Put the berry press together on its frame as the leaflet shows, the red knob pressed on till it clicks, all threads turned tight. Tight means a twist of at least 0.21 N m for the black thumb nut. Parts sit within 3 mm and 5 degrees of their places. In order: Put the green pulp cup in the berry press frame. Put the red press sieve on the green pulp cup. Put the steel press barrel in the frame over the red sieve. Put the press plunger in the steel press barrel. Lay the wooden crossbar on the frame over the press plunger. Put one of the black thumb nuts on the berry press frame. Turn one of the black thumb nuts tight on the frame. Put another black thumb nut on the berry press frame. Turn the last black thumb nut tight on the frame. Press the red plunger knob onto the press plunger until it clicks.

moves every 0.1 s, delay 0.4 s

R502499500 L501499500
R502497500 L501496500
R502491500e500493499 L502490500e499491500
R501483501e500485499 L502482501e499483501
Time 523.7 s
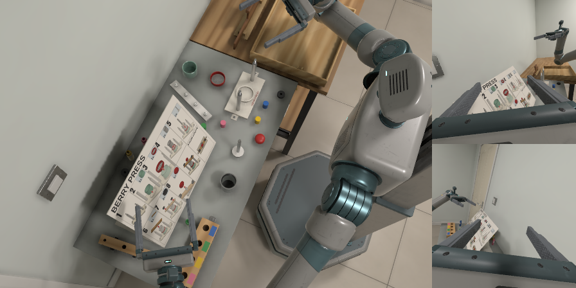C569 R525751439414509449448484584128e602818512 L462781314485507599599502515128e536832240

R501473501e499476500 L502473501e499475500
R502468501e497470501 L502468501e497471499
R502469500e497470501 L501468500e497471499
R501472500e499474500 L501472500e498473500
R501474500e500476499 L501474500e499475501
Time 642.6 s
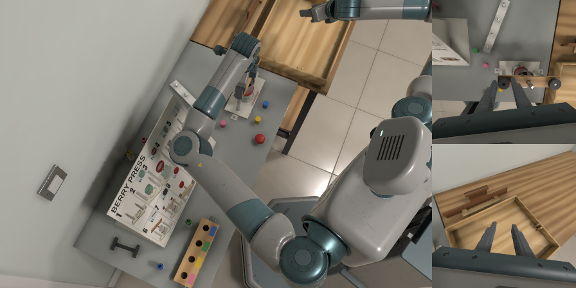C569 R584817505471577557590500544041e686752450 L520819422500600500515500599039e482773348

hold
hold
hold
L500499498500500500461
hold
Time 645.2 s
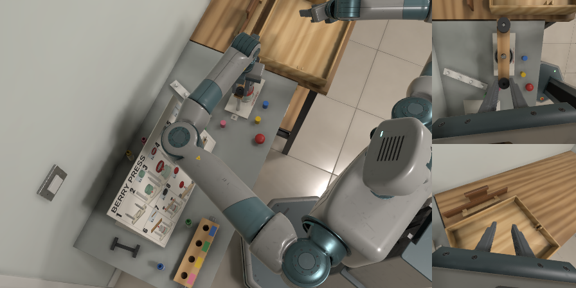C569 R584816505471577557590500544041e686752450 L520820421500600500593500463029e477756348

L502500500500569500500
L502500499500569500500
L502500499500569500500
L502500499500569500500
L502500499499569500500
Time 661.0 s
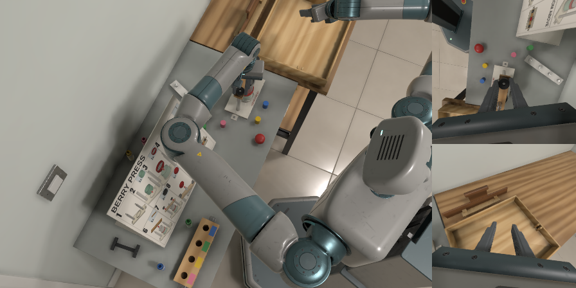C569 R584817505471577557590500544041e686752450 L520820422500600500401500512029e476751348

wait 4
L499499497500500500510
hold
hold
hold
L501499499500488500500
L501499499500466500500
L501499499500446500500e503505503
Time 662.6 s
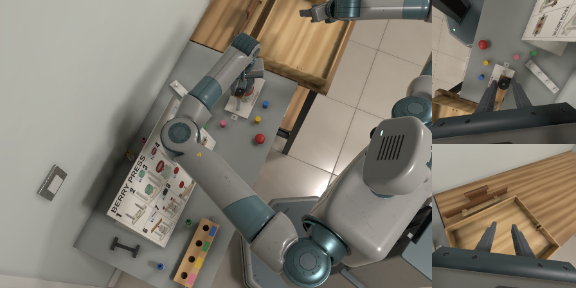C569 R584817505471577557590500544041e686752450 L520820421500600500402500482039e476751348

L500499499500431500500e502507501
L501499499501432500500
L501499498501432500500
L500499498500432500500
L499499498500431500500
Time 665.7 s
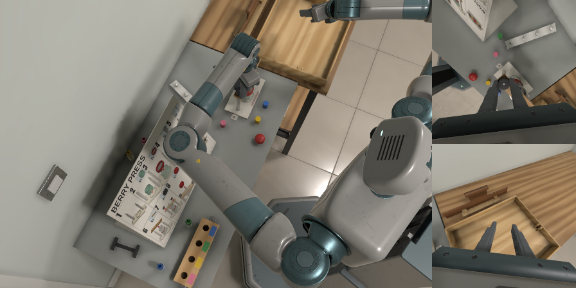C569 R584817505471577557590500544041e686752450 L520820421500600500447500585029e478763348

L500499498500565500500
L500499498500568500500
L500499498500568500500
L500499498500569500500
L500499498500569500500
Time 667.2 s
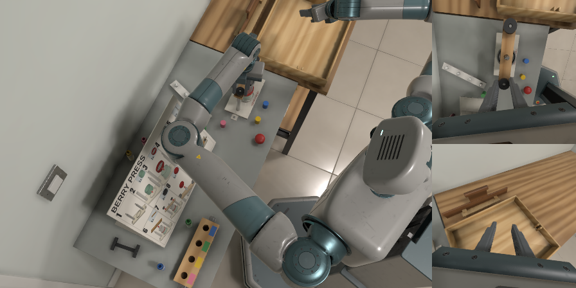C569 R584817505471577557590500544041e686752450 L520820422500600500596500473028e477755348

L499499498499569500500
L499499498499569500500
L499499498499569501500
L499499498500568501500
L499499498500568501500
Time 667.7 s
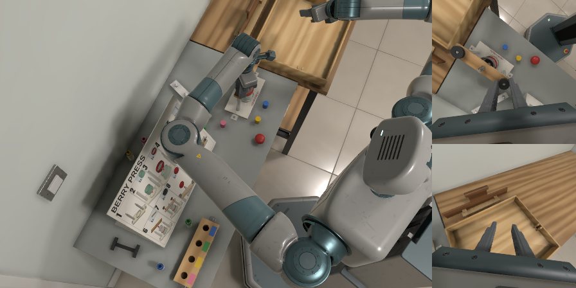C569 R584817505471577557590500544041e686752450 L520820422500600500525500403028e476753348

L499499498500568501500
L499499498500569501500
L499499498500569501500
L499499499500557501500
L499499499500534501500
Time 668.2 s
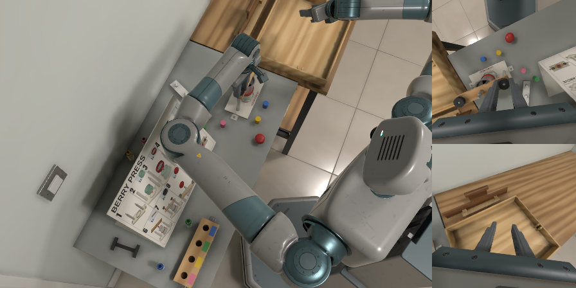C569 R584817505471577557590500544041e686752450 L520820421500600500429500430028e476752348

L499499499500514501500
hold
hold
hold
L499499499500500501510
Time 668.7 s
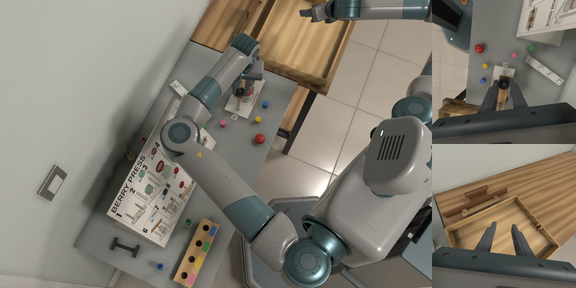C569 R584817505471577557590500544041e686752450 L520820421500600500401500512028e476751348

hold
hold
L501499498
L501499498500487500500
L501499498500465500500
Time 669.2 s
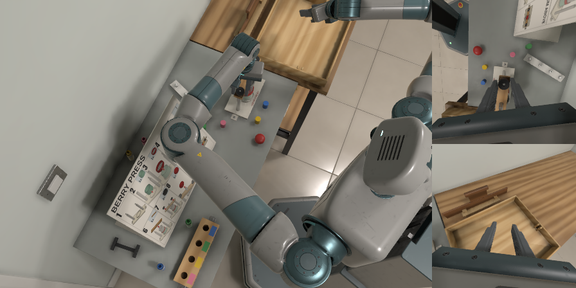C569 R584817505471577557590500544041e686752450 L519820421500600500401500515039e476751348

L501499499501445500500e501507500
L500499499501435500500
L500499498500432500500
L500499498500432500500
L501499498500431500500
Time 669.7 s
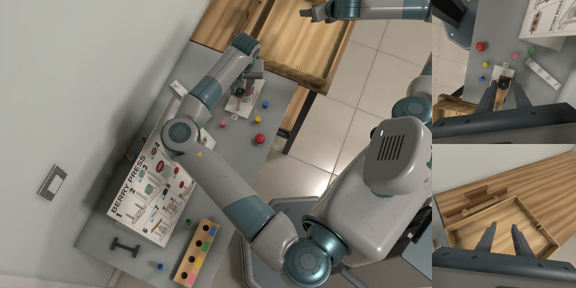C569 R584817505471577557590500544041e686752450 L519820421500600499400500491038e476751348

L501499499501431500500
L500499499501431500500
L500499499500432500500
L500499498500432500500
L500499498500432500500
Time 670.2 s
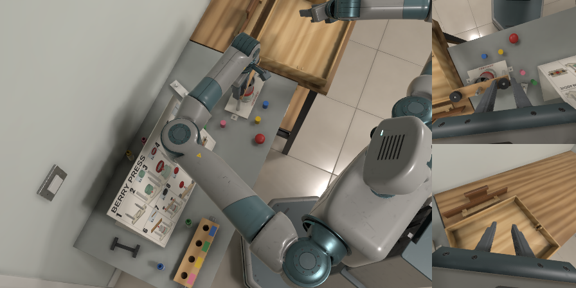C569 R584817505471577557590500544041e686751450 L519820421500600500456500410038e477753348

L500499498501431500500
L500499498501431500500
L500499498501431500500
L500499499500432500500
L500499499500431500500
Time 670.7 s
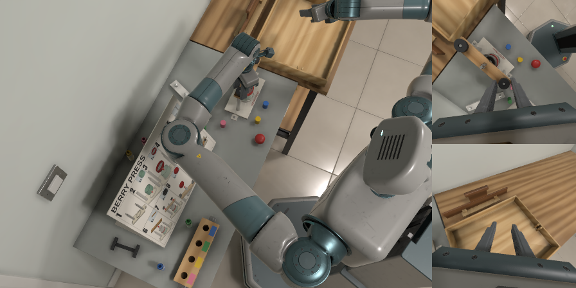C569 R584817505471577557590500544041e686751450 L519820421500600500555500417038e477754348

L501499499500431500500
L501499499500431500500
L500499498500432500500
L500499498500432500500e503509502
L500499498500432500500
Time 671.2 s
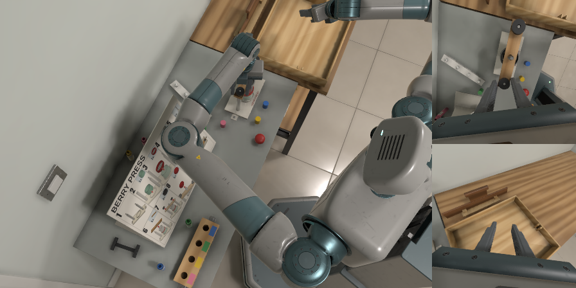C569 R584817505471577557590500544041e686751450 L519820421500600500600500506038e477756348

L500499499500431501500
L500499499500431501500
L500499499500431501500
L501499498501432500500
L500499498501444500500
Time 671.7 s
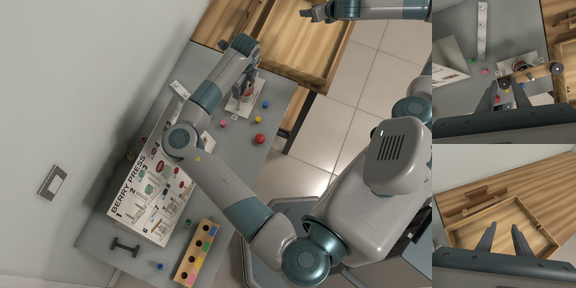C569 R584817505471577557590500544041e686752450 L519820421500600500545500589038e477759348

L500499498500466500500
hold
hold
hold
hold
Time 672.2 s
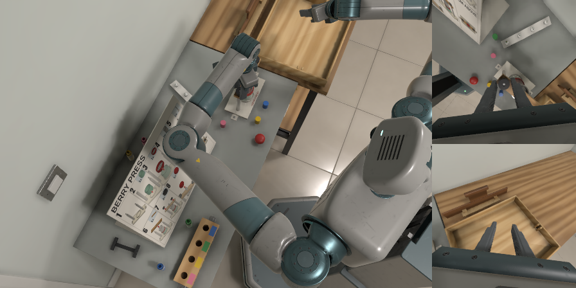C569 R584817505471577557590500544041e686752450 L519820421500600500453500588038e478762347

L500499498500500500462
hold
hold
hold
L500499499501512500500
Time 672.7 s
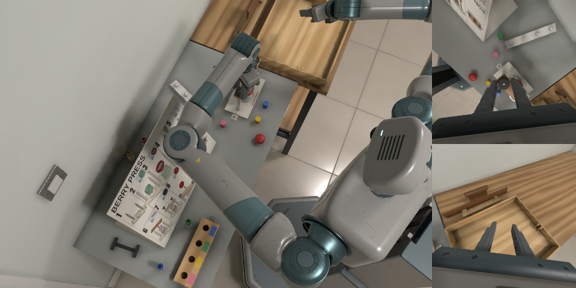C569 R584817505471577557590500544041e686752450 L519820421500600500447500585033e478762348

L500499499501535500500
L500499499500555500500
L500499499500565500500
L500499498500568500500
L500499498500568500500
L500499498500569500500
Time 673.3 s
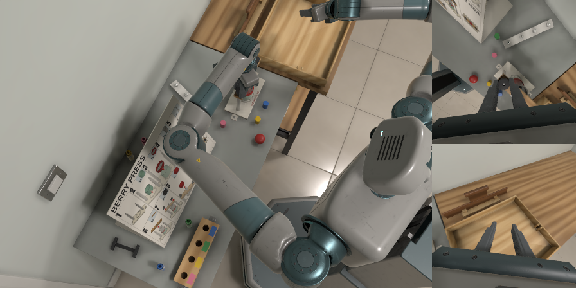C569 R584817505471577557590500544041e686752450 L520820421500600500460500592028e478762348

L500499498500569500500
L500499498500569500500
L500499498500568500500
L500499498500568500500
L500499498500569500500
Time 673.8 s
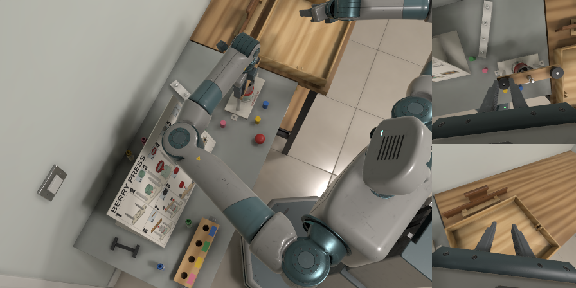C569 R584817505471577557590500544041e686752450 L520820422500600500556500583028e477758348

L500499498500569500500
L499499498500569500500
L499499498500568500500
L499499498500569500500
L499499498500569500500
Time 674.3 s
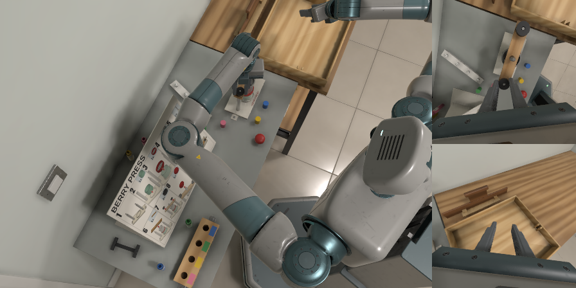C569 R584817505471577557590500544041e686752450 L520820422500600500600500493028e477756348

L499499498500569500500
L499499498500568500500
L499499498500568500500
L499499498500569501500
L499499498500570501500
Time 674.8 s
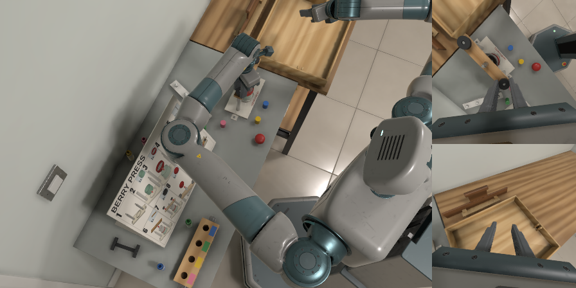C569 R584817505471577557590500544041e686752450 L520821422500600500544500410028e476754348

L500499498500571501500
L501499498500571500500
L500499497499570500500
L500499498500570500500
L499499498500560501500
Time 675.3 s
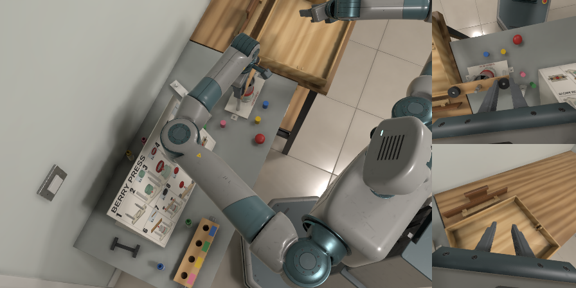C569 R584817505471577557590500544041e686752450 L519821422500600500446500416029e476752348

L499499498500541501500
L499499498500523501500
L499499499500511500500
hold
hold
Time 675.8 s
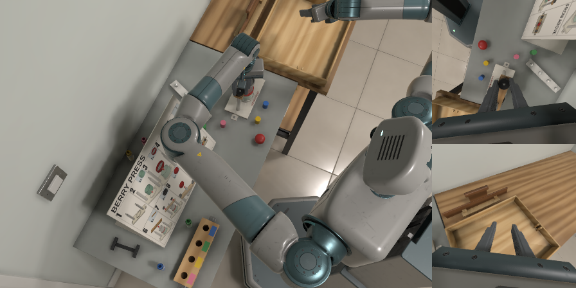C569 R584817505471577557590500544041e686752450 L520821421500600500400500502029e476751348

hold
L500499499500505500500
L500499499500510500500
hold
hold
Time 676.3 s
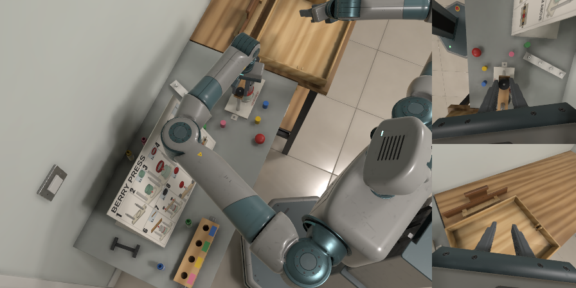C569 R584816505471577557590500544041e686752450 L520821421500600500402500522029e476751348

L499499498501502501500
hold
hold
L499499498500500500525
hold
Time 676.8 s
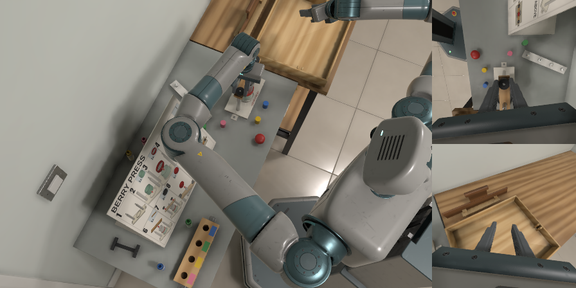C569 R584817505471577557590500544041e686752450 L520821422500600499405500530028e477751348

hold
hold
L501497499
L501489499
L501478499500498500500
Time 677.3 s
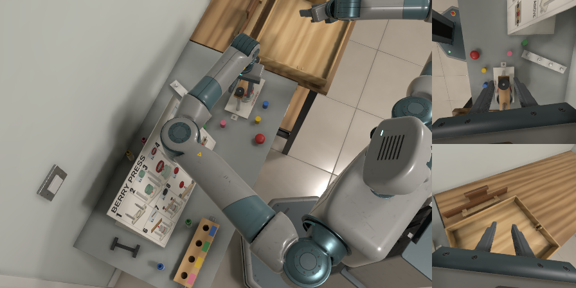C569 R584817505471577557590500544041e686752450 L519821421500600500405500530053e476751348

L502468498500490500500
L503464495500479500500
L505468488500464500500
L507477482500451500500e495492495
L508490476500443500500
L508500474500440500500
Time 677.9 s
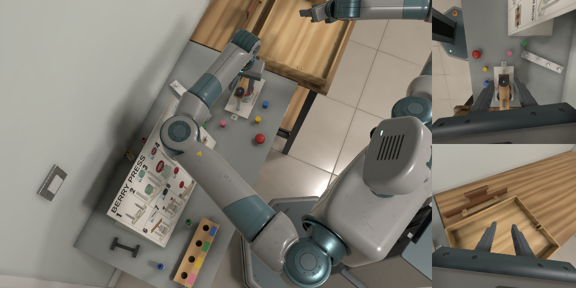C569 R584817505471577557590500544041e686752450 L520815421500600500404500527053e476747348

L509507474500439500500
L509511475500439500500
L509513476500439499500
L508514476500439499500
L507516476500439499500
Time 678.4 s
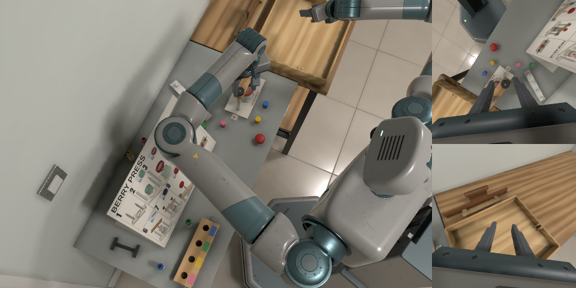C569 R584817505471577557590500544041e686752450 L522806414500600500409500458053e473743345

L507517477500438500500
L507518478500441499500
L507517480500447497500
L507516482501458495500
L507514485503472493500
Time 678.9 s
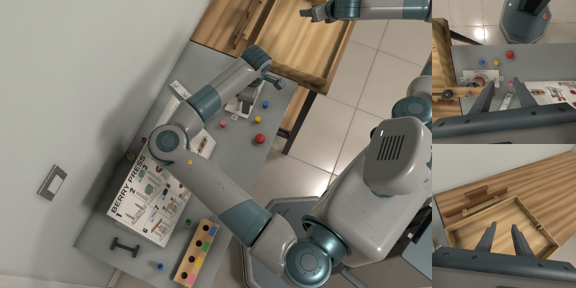C569 R584817505471577557590500544041e686752450 L526812404500600501479500402053e469746340

L507514487505483491500
L509516486508488488500
L509518486510489486500
L510520485512488485500
L510522485512487485500
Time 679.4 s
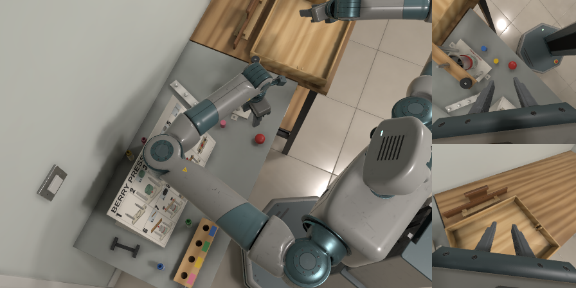C569 R584817505471577557590500544041e686752450 L529820397504600502550500413053e465753335

L510523486513487486500
L509523488514487486500
L508523491514487487500
L506522492514488488500
L505522494512489490500e502540456
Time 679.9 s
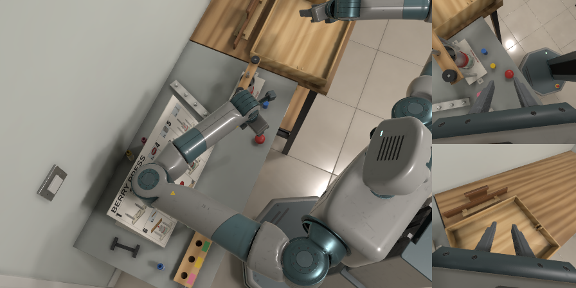C569 R584816505471577557590500544041e686752450 L532829391521596519566500424053e457768319

L504522496510491492500e505534464
L504521498507494495500
L503518499505497497500
L502511499
hold
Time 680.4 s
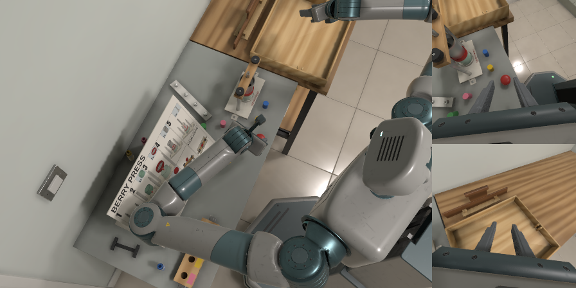C569 R584816505471577557590500544041e686752450 L536839387533584542579500438053e455788298

hold
hold
hold
hold
hold
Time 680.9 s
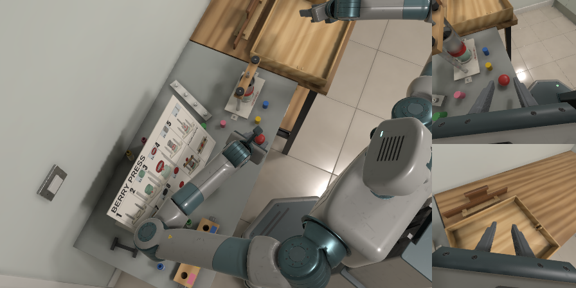C569 R584817505471577557590500544041e686752450 L537846387535580550582500443053e457796290

L500499500
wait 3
L502505502500500500504
L505512507
L508518510
L509519511
L508517509
L506512507
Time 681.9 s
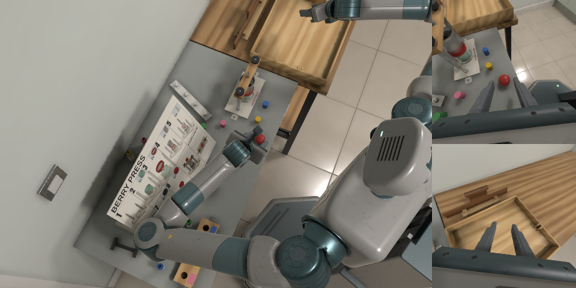C569 R584817505471577557590500544041e686752450 L537846388535580550582500443057e457796291

L503507504
hold
hold
hold
L500499499500500500460
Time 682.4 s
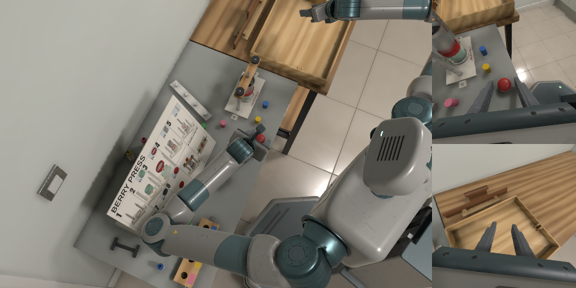C569 R584817505471577557590500544041e686752450 L540854392535580549582500443057e461802295

L500499499500500500460
L500499499500500500461
hold
L500497499
L500489499
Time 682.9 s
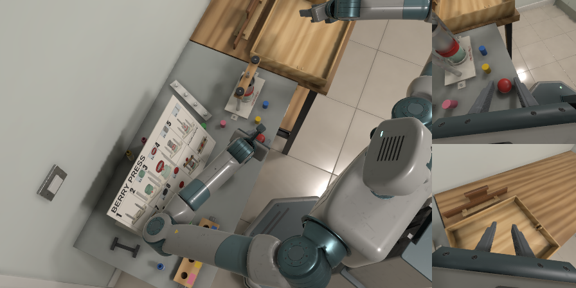C569 R584817505471577557590500544041e686752450 L540855393535580550582500443039e461802295

L500479499500499500500e495489506
L499465500500495500500e494485509
L498455503500490500500e495484515
L496449513500484500500e499485524
L493448523500480500500e504486535
L491449532500477500500e509485543
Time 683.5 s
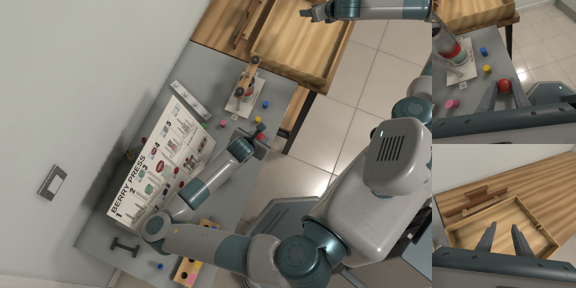C569 R584817505471577557590500544041e686752450 L540852393534580550582500443036e461801296

L489452538500477501500e512483548
L488455542501476501500e515481550
L486458545501476501500
L486461546501476500500
L485463547501477500500
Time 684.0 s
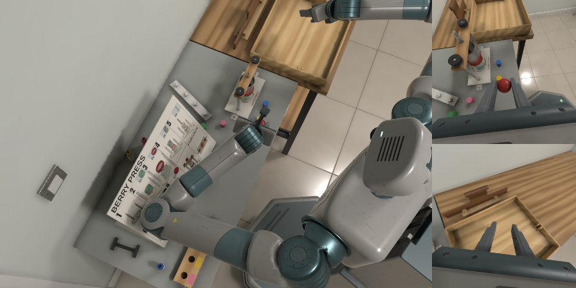C569 R584817505471577557590500544041e686752450 L538831400522580556593500463036e461794307

L484468546501477500500
L485472545500479501500
L486480542501483501500
L488488537501488501500
L491500525501493500500
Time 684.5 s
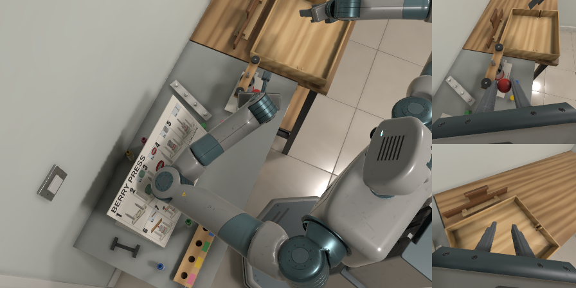C569 R584817505471577557590500544041e686752450 L532813420501580560600500498036e469786329

L494508514
L498509504
hold
hold
hold
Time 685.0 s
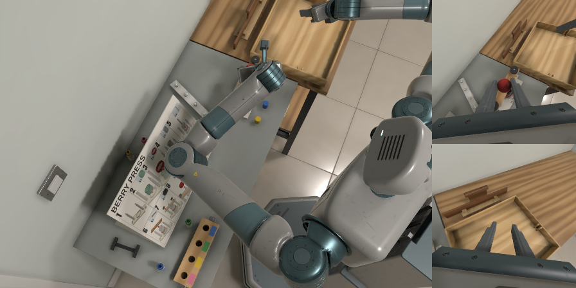C569 R584817505471577557590500544041e686752450 L527806438486580558597500522036e478779342

hold
L500500499
L501501499
L501503499
L501505499
L500507498
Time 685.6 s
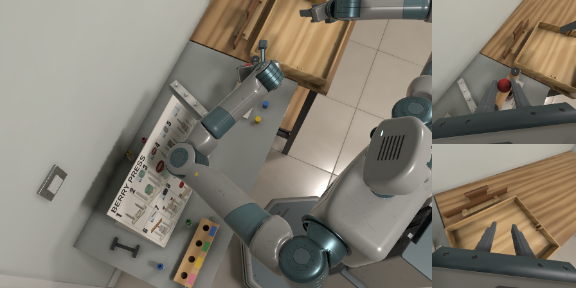C569 R584817505471577557590500544041e686752450 L526809440486580559597500523036e478780342

L500508498
L500507498
L500506499
L500506499
L500506499
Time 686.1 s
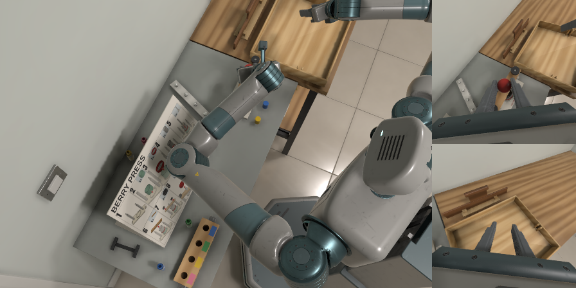C569 R584817505471577557590500544041e686752450 L527811440486580559597500523036e479782342

L500507498499500500500
L500509498
L500511499
L500512499498500499500
L500512499
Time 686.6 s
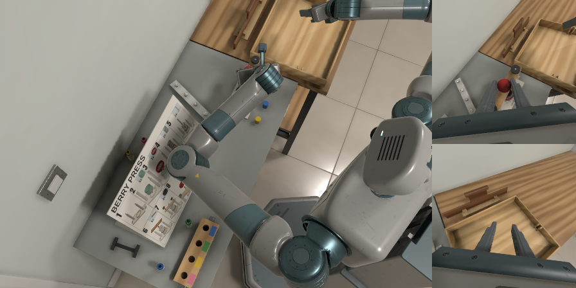C569 R584816505471577557590500544041e686752450 L526813440486579559597500523036e479783341

hold
hold
L500507499
L500503499499500500500
L500498499
L500493498
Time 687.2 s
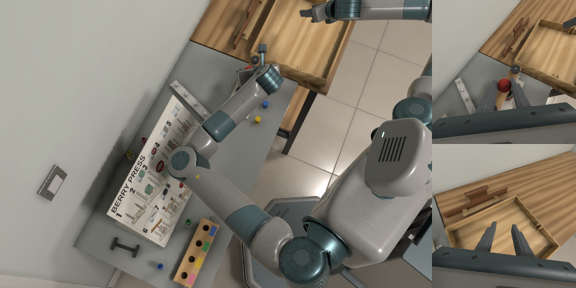C569 R584816505471577557590500544041e686752450 L526813440486579559597500523036e479784341

L500490498
L500488498
L501491498501500500500
hold
hold
L500499498
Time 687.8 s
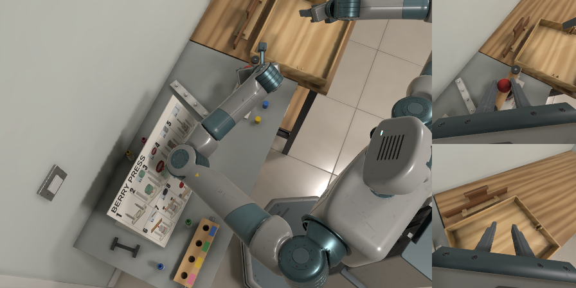C569 R584817506471577557590500544041e686752450 L526812440486580558597500523036e479782342

hold
L500499498
L500502498
L500505499
L500507499
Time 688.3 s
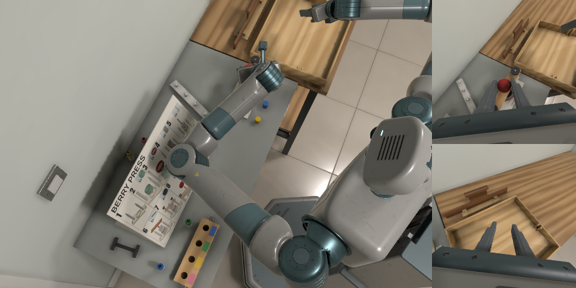C569 R584817505471577557590500544041e686752450 L526810440486580559597500523036e479781342

L500506499
L500505498
L500503498
hold
hold
L500501498500500500525
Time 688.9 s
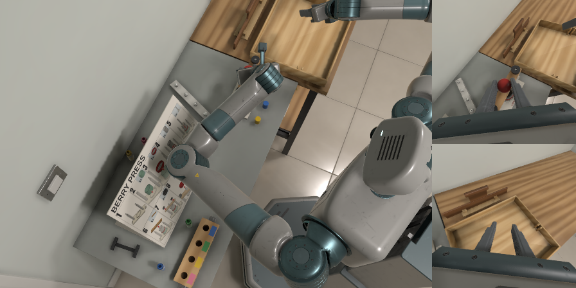C569 R584817505471577557590500544041e686752450 L526813440486580559597500523036e479783341

hold
L500500499
hold
L501497498
L502492493
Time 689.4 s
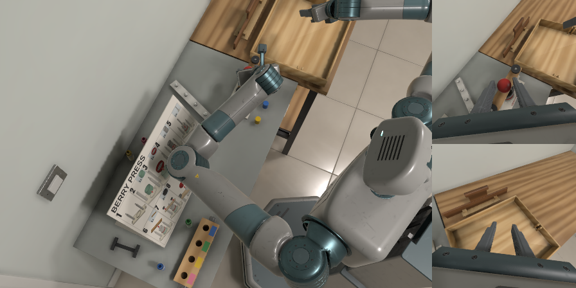C569 R584817505471577557590500544041e686752450 L526814440486579559597500523061e479783341

L503486488
L504478480
L506472474
L507466468
L508462465e488471500
L509463464e486463500
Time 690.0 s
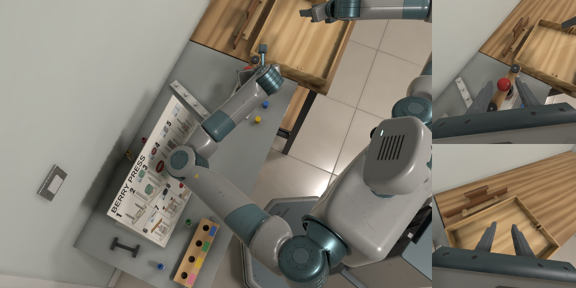C569 R584817505471577557590500544041e686752450 L527812438486579559597500523061e478783341

L509465465e484455499
L509471468e487455499
L507476472e487455497
L505482478e491464497
L503486483e492472496
